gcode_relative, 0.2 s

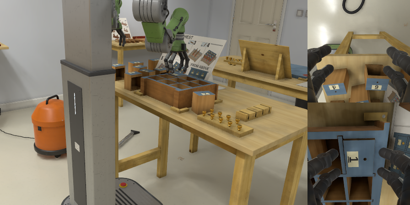R 367 -16 117, 0 0 -100, 100 0 0, 64, tips 18 -40 146, 18 40 146, -18 40 146, -18 -40 146. L 322 517 176, 0 -1 -100, 100 -3 0, 87, tips 18 52 146, 18 -52 147, -18 -52 147, -18 52 147. Base. Camera -639 -1093 435, 59 74 -32, 79 -62 4

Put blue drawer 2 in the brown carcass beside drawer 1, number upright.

T1 G91 G1 X0.8 Y30.3 Z11.9 A0.1 B-0.1 C1.9 S86.1
T1 M100 (thumb) 0.0 -8.1 0.0
T1 M100 (index) 0.0 8.2 0.0
T1 M100 (middle) 0.0 8.2 0.0
T1 M100 (ring) 0.0 -7.9 0.0
T2 G91 G1 X-0.2 Y-0.3 Z0.2 A0.0 B0.0 C0.0 S87.0
